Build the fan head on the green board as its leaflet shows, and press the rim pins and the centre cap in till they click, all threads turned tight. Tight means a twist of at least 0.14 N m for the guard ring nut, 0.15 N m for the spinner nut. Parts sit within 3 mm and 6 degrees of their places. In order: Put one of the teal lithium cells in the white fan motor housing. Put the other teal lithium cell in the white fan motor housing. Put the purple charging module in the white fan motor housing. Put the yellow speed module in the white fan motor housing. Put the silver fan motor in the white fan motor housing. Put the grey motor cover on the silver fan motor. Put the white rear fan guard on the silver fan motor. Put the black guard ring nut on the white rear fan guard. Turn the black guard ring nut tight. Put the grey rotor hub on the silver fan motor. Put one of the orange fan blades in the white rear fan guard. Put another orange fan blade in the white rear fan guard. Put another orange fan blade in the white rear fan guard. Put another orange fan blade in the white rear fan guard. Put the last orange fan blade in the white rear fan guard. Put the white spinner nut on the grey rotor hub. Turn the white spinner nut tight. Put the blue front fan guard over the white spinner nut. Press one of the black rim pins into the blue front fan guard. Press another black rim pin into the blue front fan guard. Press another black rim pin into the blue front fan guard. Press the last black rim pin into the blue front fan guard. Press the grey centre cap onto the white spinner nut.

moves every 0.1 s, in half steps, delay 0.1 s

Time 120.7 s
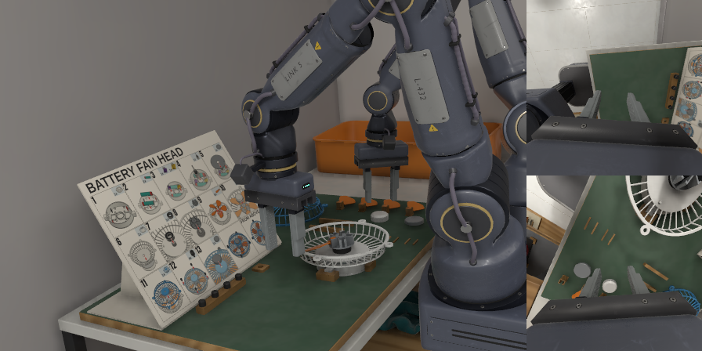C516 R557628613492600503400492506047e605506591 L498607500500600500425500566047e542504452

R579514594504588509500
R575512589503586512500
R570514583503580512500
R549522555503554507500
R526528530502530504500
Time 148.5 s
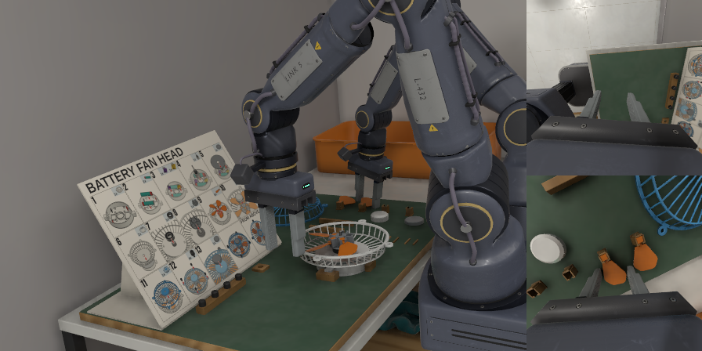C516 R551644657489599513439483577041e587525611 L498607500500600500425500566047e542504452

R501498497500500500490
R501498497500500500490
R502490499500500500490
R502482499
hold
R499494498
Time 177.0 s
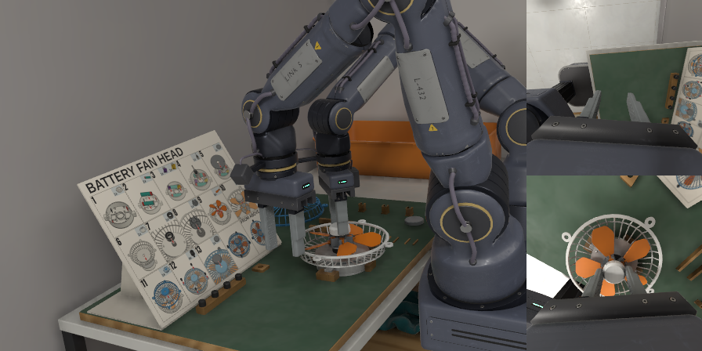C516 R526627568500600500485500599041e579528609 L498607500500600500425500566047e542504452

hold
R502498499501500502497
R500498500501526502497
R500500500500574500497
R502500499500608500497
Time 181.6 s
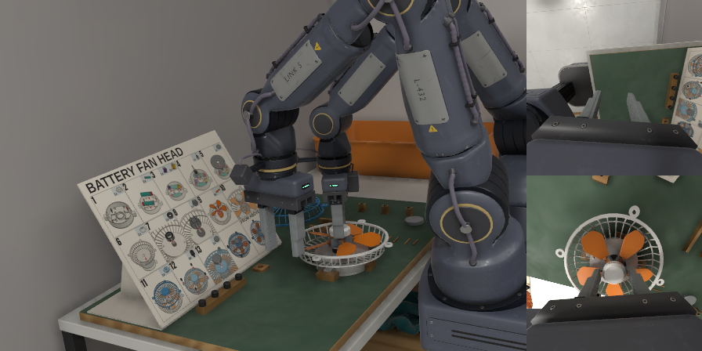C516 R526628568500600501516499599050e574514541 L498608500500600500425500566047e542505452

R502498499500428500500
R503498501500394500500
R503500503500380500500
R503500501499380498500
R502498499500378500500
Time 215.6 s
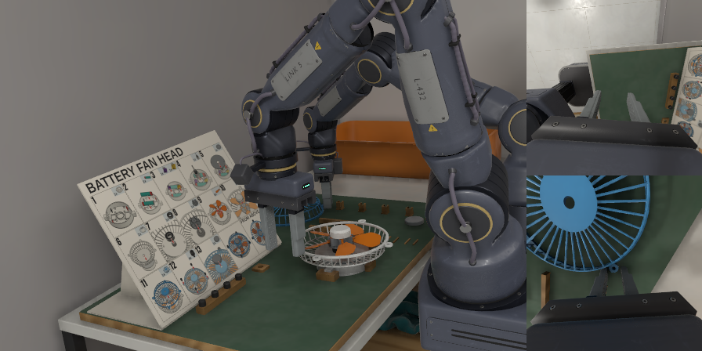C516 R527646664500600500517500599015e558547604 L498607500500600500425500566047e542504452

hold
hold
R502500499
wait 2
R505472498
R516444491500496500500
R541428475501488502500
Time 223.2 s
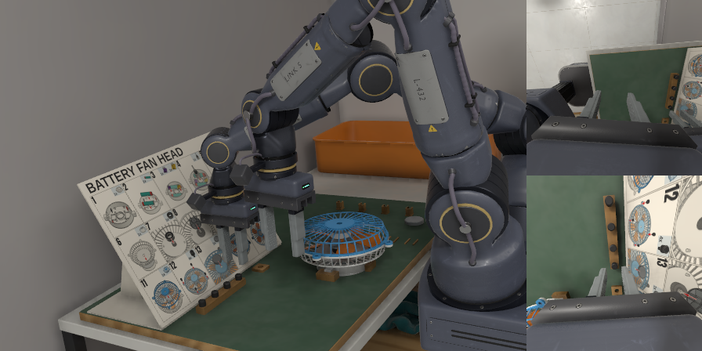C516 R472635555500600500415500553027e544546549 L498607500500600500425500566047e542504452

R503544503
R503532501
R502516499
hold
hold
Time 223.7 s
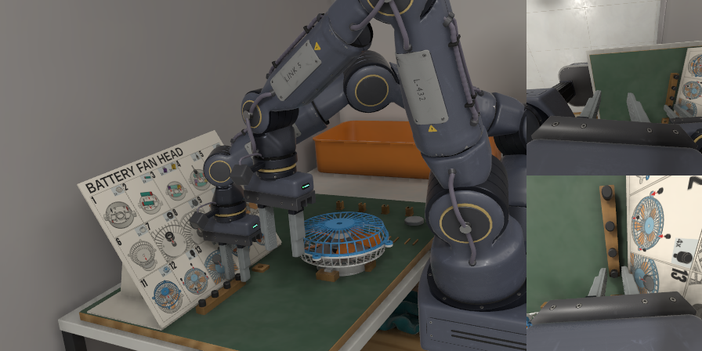C516 R472642556500600500415500553027e543549549 L498608500500600500425500566047e542504452

R503498501498500501474
hold
hold
hold
hold
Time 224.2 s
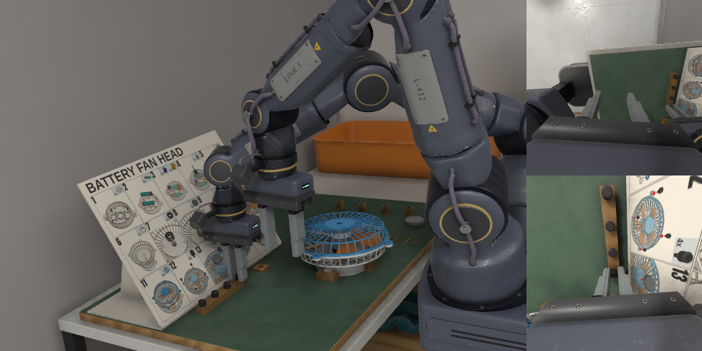C516 R472642556500600499415500553012e543549549 L498608500500600500425500566047e542504452

hold
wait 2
R503472501
R503446501
R504428500500498500500
R510426502500492500500
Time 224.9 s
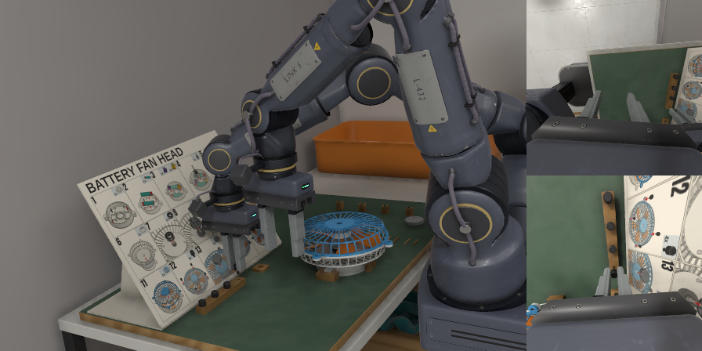C516 R472633556500600499415500552011e545545550 L498608500500600500425500566047e542504452

R523426512500472500500
R540436521500448500500 L499500503500500500497
R562454531500422500500 L484508514500498500500
R577472540500400500500 L466520526500496500500
R585486543502392499500 L444536542500492500500
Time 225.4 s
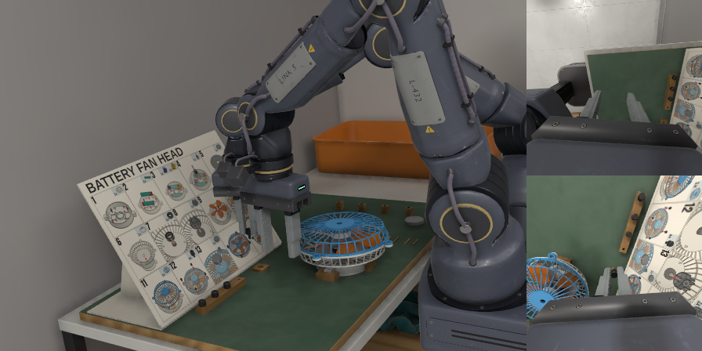C516 R484619562499600499400499500011e556528556 L494610502500600500424500565044e536506455

R586490545502390499500 L428546554501490502497
R585490543499388498500 L419548560501490502500
R583490544499390498500 L419546560501490502497
R585490543499390498500 L420548557501490502500
R585488543500390500500 L420548557501490502497
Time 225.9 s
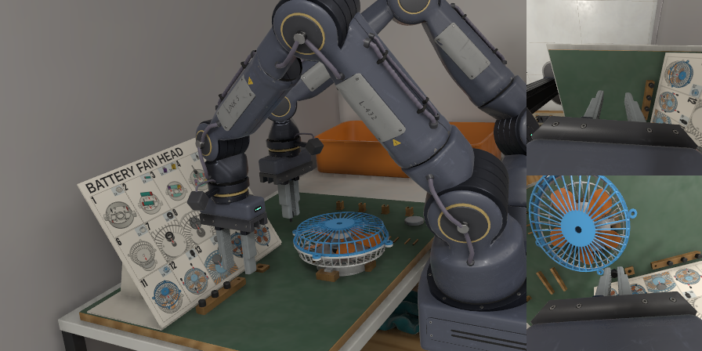C516 R506617573500600499448500415011e572515573 L473623518500600500419500558038e513517469

R585488543500390500500 L422546557501492502500
R584490541502390499500 L429540551501492502497
R584490541502390499500 L447530539498494501500
R584492541499390498500 L466520526501496502497
R580498541499396498500 L484508514501498502500
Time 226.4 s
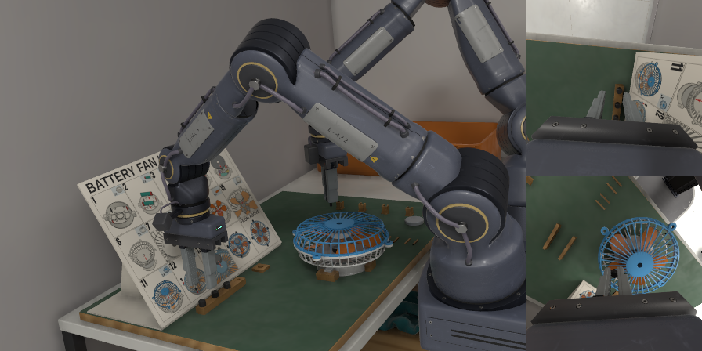C516 R528614584500600500545500410011e591509587 L457633529500600500415500553029e500530481

R570508534500408500500 L496500502501498502497
R553526525500432500500
R533542516500456500500 L502498499
R515548509502478499500
R507542501
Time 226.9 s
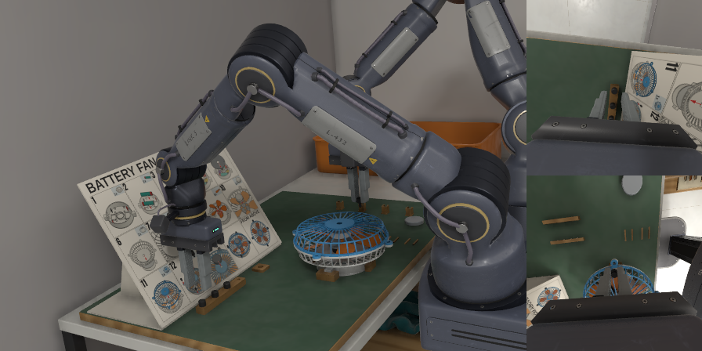C516 R540622591500600500585500447011e597510594 L456633530500600500415500552026e499530481

R504524498500500500500
R502506499
L502498499
hold
L502502499
L503522501
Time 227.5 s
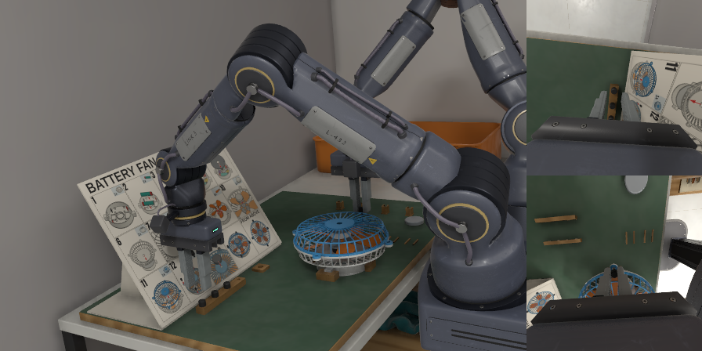C516 R540626591500600500585500447011e595511594 L456633530500600500415500552026e499530481

L503544501
L501546502
L503532501
L502516499
hold
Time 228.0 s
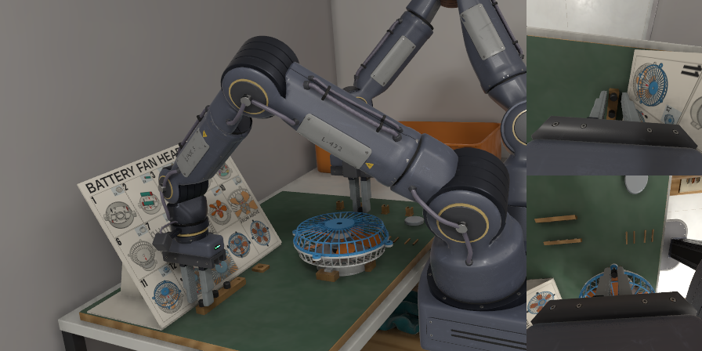C516 R540626591500600500585500447011e595511594 L456642530500600500415500552026e496534483

hold
L502498499500500500474
hold
hold
hold
hold
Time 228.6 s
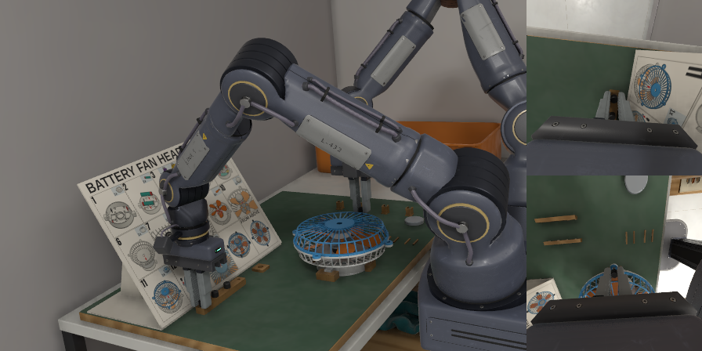C516 R540626591500600500585500447011e595511594 L456642530500600500415500552012e496535483

hold
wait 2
L502474499
L503448501
L512432503
L527432507
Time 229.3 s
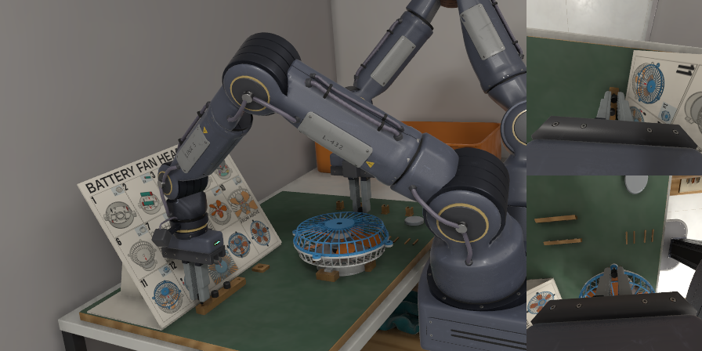C516 R540626591500600500585500447011e595511594 L456636530500600500415500552011e499530482

L565446517
L597468527
L619480532
L625486534
L626488531
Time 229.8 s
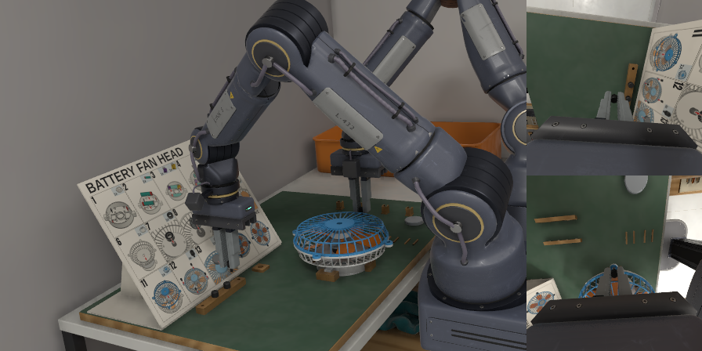C516 R540626591500600500585500447011e595511594 L478625536499600500415499552011e511518482

L621488531
L619488532
L610492530
L577506520
L544518511
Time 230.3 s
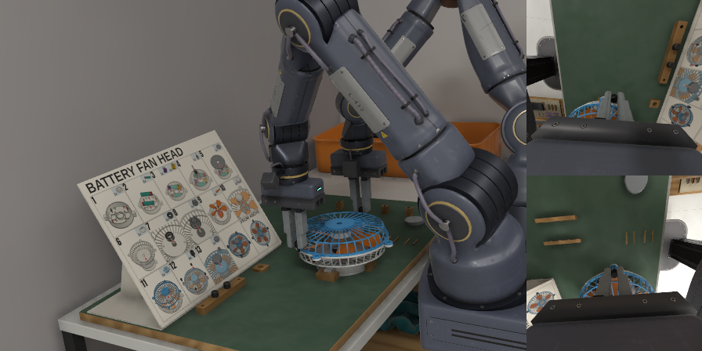C516 R540626591500600500585500447011e594511594 L508623544499600500415499552011e520513487

L519516503
hold
hold
hold
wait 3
L499500498
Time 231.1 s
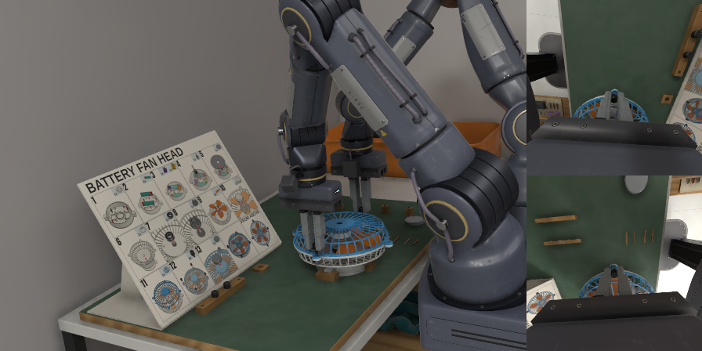C516 R540626591500600500585500447011e595511594 L512626545500600500415500552011e519513489

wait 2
L502498499
hold
R500502500 L503500501500502500500
R500504500 L501502502
R500506500 L501506502
R500506500 L500508500
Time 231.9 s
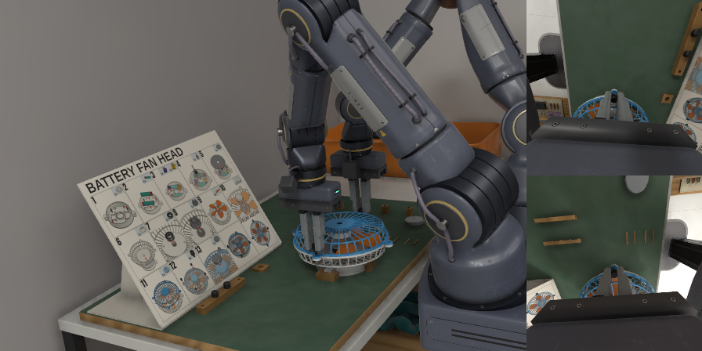C516 R540626591500600500585500447011e594511595 L511627546500600500415500553011e519514489

R502506499 L502506499
R502504499 L501504497
hold
hold
R502504499 L500506500
R502508499 L500510500
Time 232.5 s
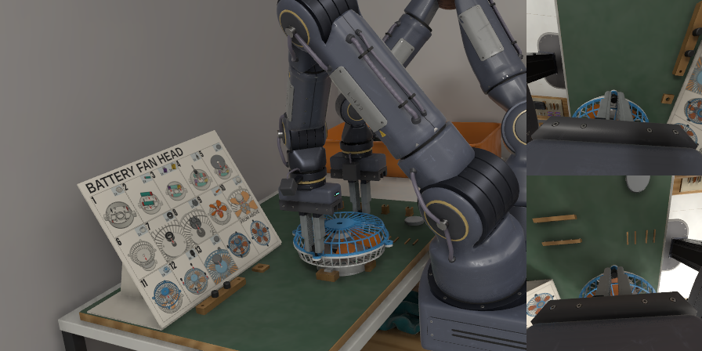C516 R540627591500600500585500447011e593511595 L511627546500600500415500553011e518514490

R502510499 L499512498
R502512499 L501512497
R502514499 L501514497
R502514499 L501514497
R502516499 L499516498
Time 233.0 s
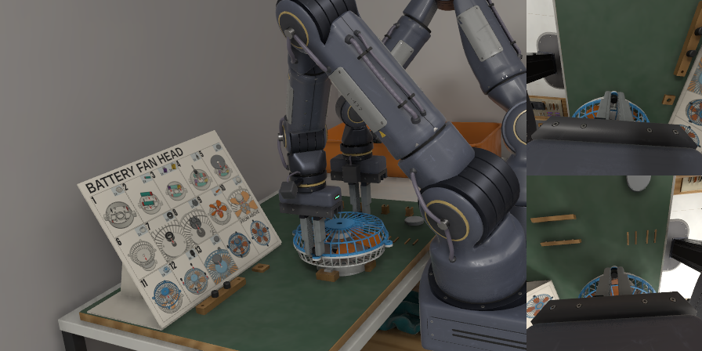C516 R540629591500600500585500447012e592512595 L511629546500600500415500553012e518515491

R502518499 L499518498
R502520499 L499520498
R502524499 L501524497
R502524499 L501524497
R502522499 L501522497
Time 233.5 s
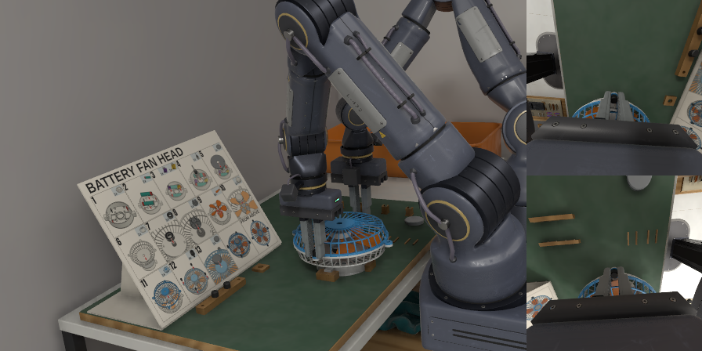C516 R540630591500600500585500447012e591512595 L511630546499600500415499553012e517515492

hold
hold
R502516499 L499516498
R502510499 L499510498
R502504499 L501504497
R502500499500498500512 L501500497500500500512
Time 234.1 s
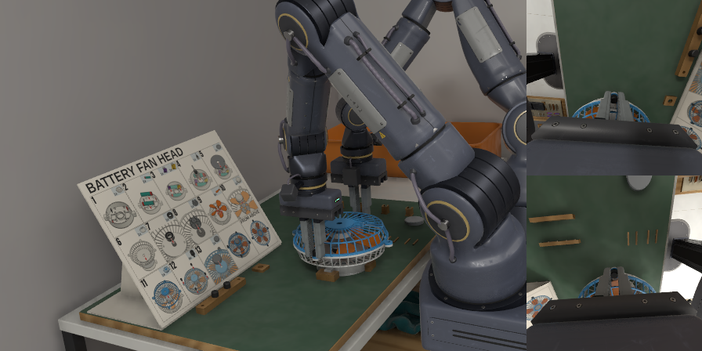C516 R540630591500600500585500447012e591512595 L511630546500600500415500553012e518515491

R502498499 L501498497
R502498499500500500500
hold
hold
hold
hold
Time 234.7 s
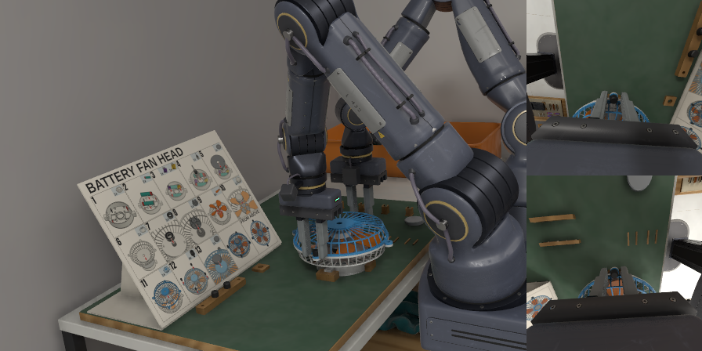C516 R540630591500600500585500447024e591512595 L511630545500600500415500553024e518515491

hold
hold
hold
R501502497 L502502499
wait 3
L500468496
R502494499 L499440487
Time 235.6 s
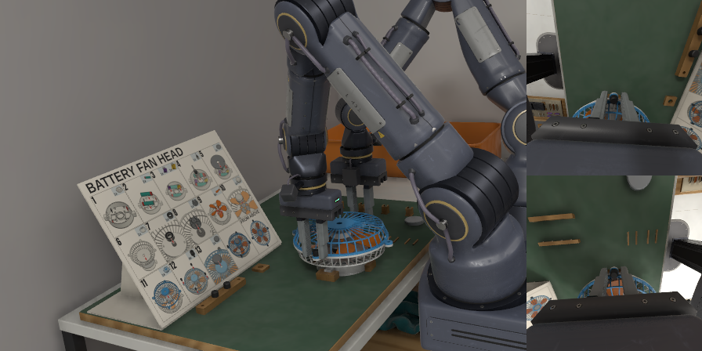C516 R540630591500600500585500447024e591512595 L511628545500600500415500553024e518514490

R503470497 L488430453
R498446495500500500503 L478442416
R475432483 L470454389
R451436469 L466468379
R422462454 L463474374
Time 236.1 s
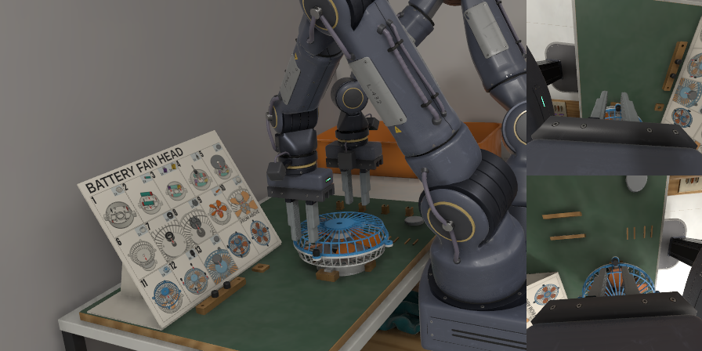C516 R535617587500600500585500447027e595509592 L505614524500600500415499553024e529507467

R404496442e418522473 L463476374
R395514435 L464476376
R396516435 L468478385
R397516436 L478480411
R396516435 L486486438
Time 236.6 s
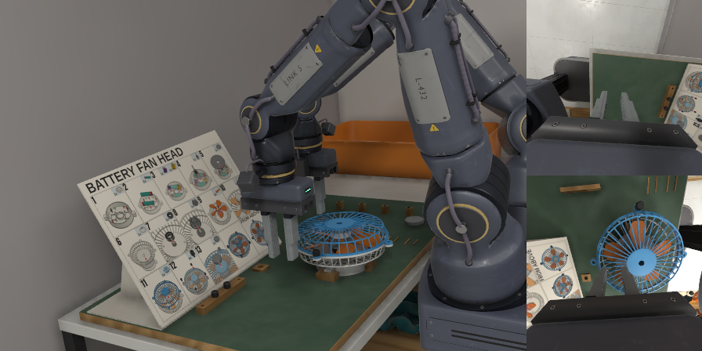C516 R508619571501600500585499447027e572518585 L496608494500600501415500553024e544504452

R395516437 L492492468
R398514438
R395516437
R398518438
R407526443
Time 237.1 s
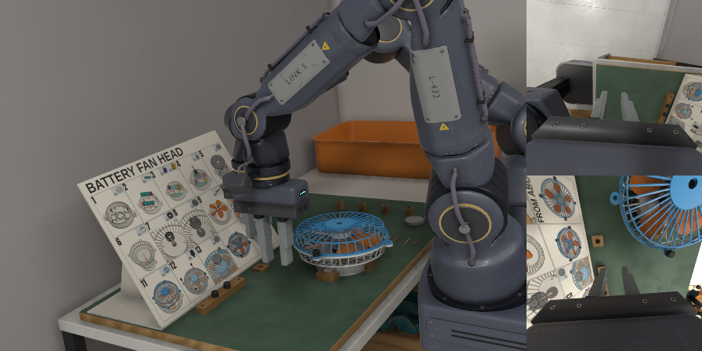C516 R480623555501600500585499447027e550536571 L495607490500600500415500553024e546504451

R422536452
R450542472
R477540488
R496522500
R501506502
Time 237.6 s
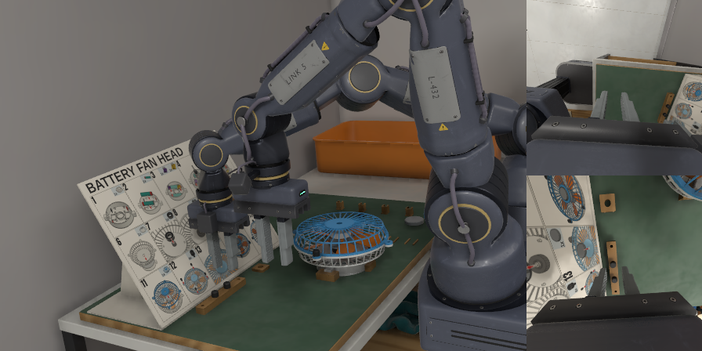C516 R468633548501600500585499447027e541553563 L495607490500600500415500553024e546504451

hold
hold
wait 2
R505496502 L503498503
hold
hold
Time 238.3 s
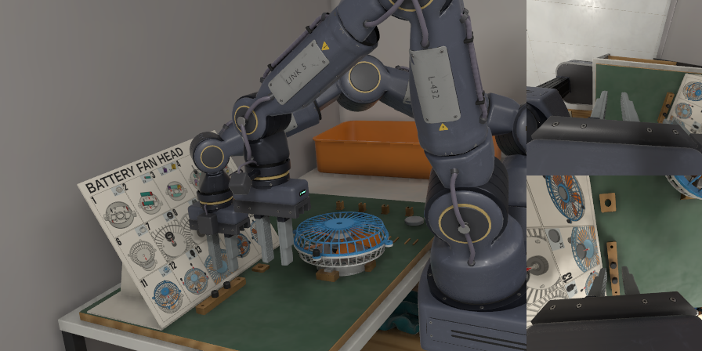C516 R468633548501600500585500447027e541552564 L495607490500600500415500553024e546504451

hold
R501522502
R500544504
R502548504
R503532501
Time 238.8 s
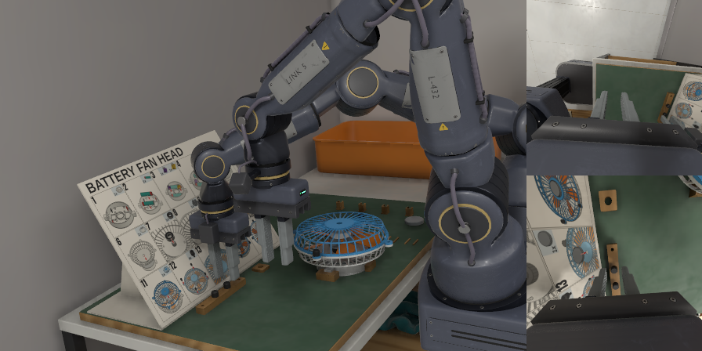C516 R467640548501600500585500447027e540556564 L495607490500600500415500553024e546504451

R504516500
R503504501
hold
R503498501501500502473
hold
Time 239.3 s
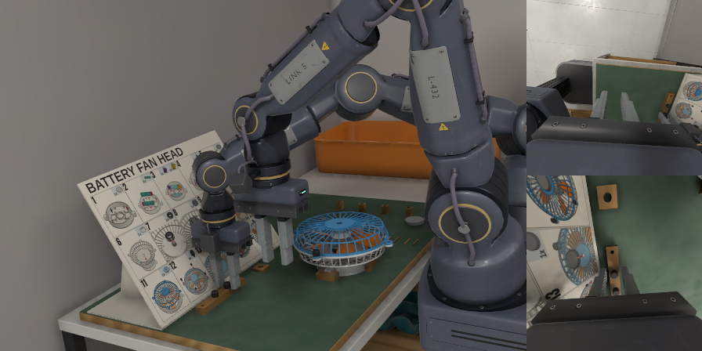C516 R467642548500600500585500447027e540556564 L495607490500600500415500553024e546504451

hold
hold
hold
hold
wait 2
R502472499
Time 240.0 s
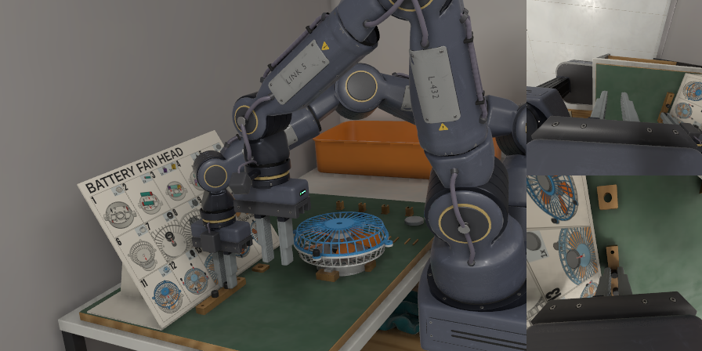C516 R467642548500600501585500447011e540556564 L495607490500600500415500553024e546504451

R503446501
R507428501498502501500
R518424501500508500500
R545428502500524500500
R577440505500542500500
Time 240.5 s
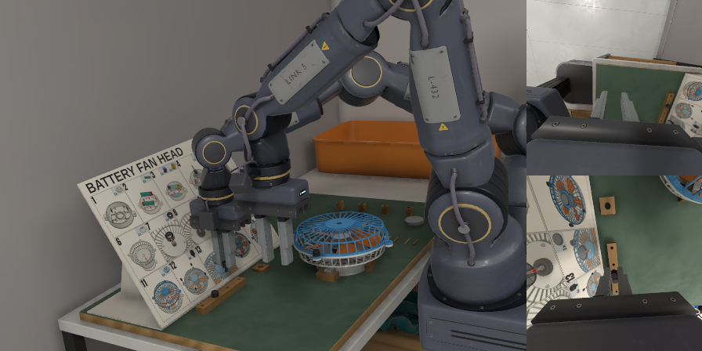C516 R470627548500600500582501443011e545544565 L495607490500600500415500553024e546504451

R606458512500558500500 L503498501
R623476511499566498500
R634482510499572498500
R634484510499574498500 L500500504500500500503
R631484509499572498500 L488510523
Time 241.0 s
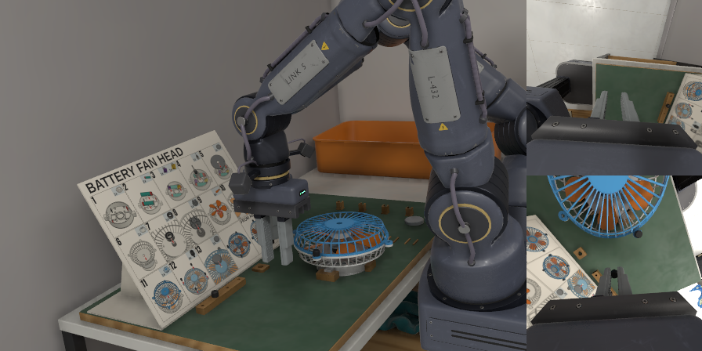C516 R499619550499600500539500408011e567518568 L495607490500600500415500553024e546504451

R634484510499572498500 L472522545
R635484512500574500500 L455534571
R632484511502572499500 L444542586
R625490510501568497500 L439548595
R609502508499560498500 L439546595
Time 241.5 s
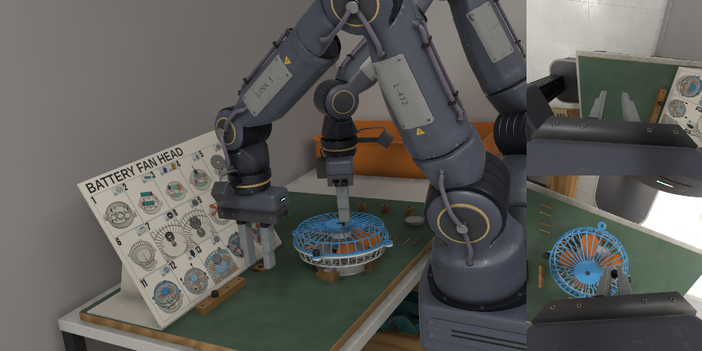C516 R534615553499600500474500404011e593503568 L484616506501600500415501553027e524510464

R579522506499544498500 L438548596
R547540503500526500500 L439546595
R521548502500512500500 L439546593
R509542500 L443542583
R504526500 L457532565
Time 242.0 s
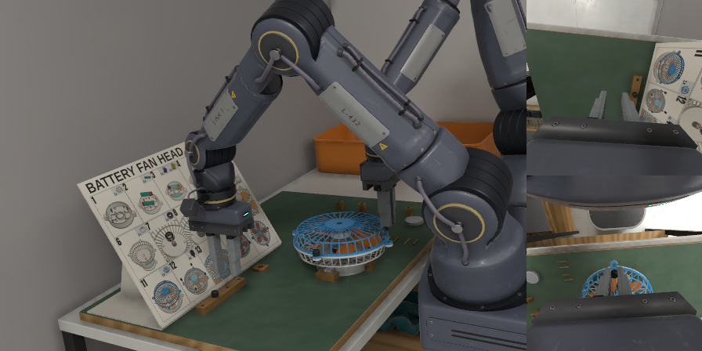C516 R548623554500600500447500415011e594503566 L467629531501600500415501553027e505525484

L473520543
L487508521
hold
hold
hold
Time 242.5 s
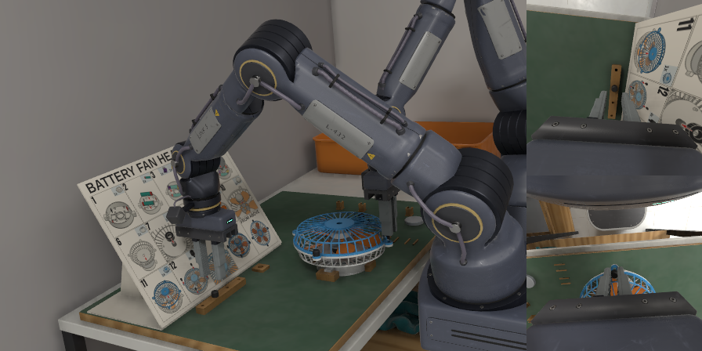C516 R548625554500600500447500415011e593503566 L462633539500600500415500553027e502529489

hold
R502500499
R499500498
L503498501
R502500499
hold
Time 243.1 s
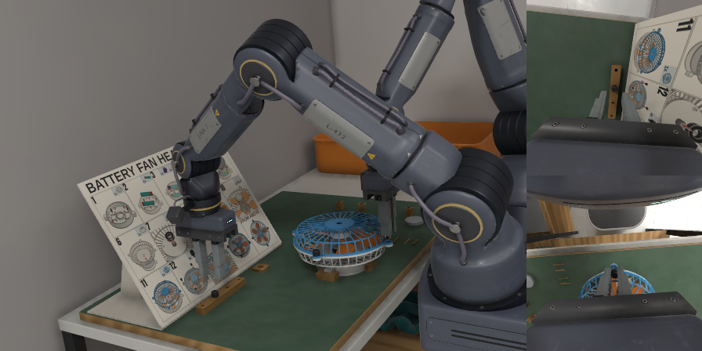C516 R548625554500600500447500415011e593503566 L462633539500600500415500553027e502529489

hold
L503522501
L501544502
L503546501
L503534501
L502516499
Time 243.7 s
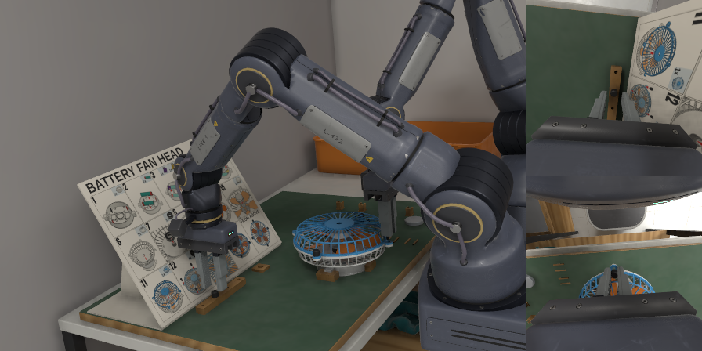C516 R548626554500600500447500415011e593503566 L462641540500600500415500553027e499533491

L502504499
hold
L503498501500498500473
hold
L502498499500500500500
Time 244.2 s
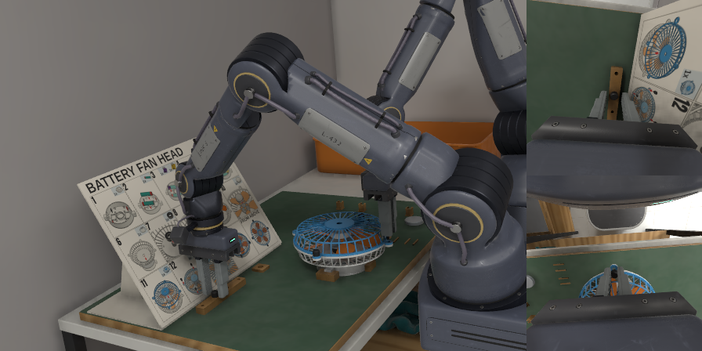C516 R548625554500600500447500415011e593503566 L462642540500600500415500553027e499533491

hold
hold
hold
hold
hold
hold
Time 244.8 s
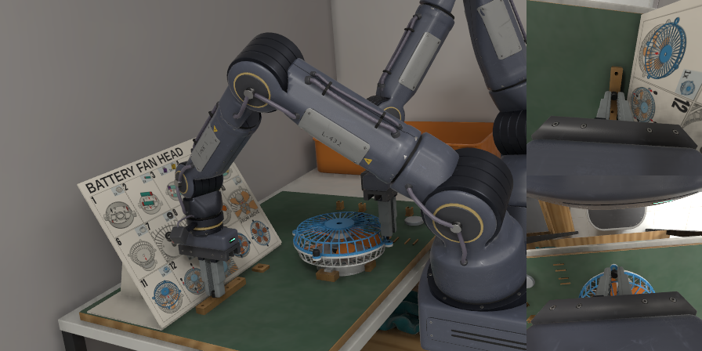C516 R548625554500600500447500415011e593503566 L462642540500600500415500553011e499533491

hold
L502474499
L503448501500498500500
L511432510500492500500
L523430523500478500500
L548448549500450500500
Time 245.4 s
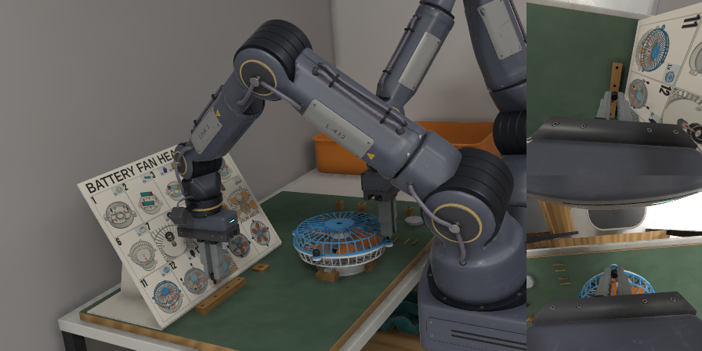C516 R548625554500600500447500415011e593503566 L464630542500600500411500546011e503527490

L575468574500422500500
L587482588498408501500
L589486592500404500500
L593486594499400498500
L592488593501400497500
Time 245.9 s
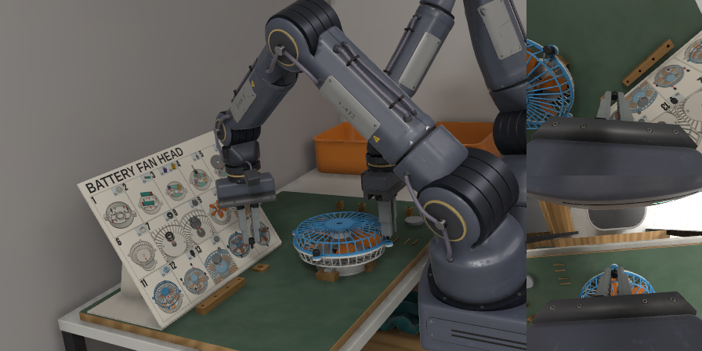C516 R548625554500600500447500415011e593503566 L486624564500600499405500467011e517522507

L586488589500404500500
L577492579500412500500
L558506557500436500500
L534518531502464499500
L514516511502484499500
